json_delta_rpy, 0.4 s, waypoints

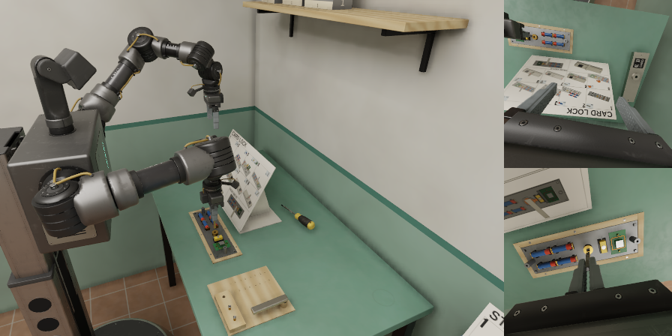R 466 49 93, 0 0 -100, 10 -99 0, 7. L 538 335 364, 0 0 -100, 0 100 0, 110. Base. Camera 272 -991 874, 28 83 -48, 95 -31 1

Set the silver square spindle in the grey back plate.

{"right": {"position": {"x": 0.6, "y": -1.6, "z": -1.7}, "rotation": {"roll": 0.2, "pitch": -0.2, "yaw": 0.0}, "grip": 0.00}, "left": {"position": {"x": 0.2, "y": -0.6, "z": 0.1}}, "base": {"forward": -0.1, "left": 0.0, "turn_left": 0.0}}
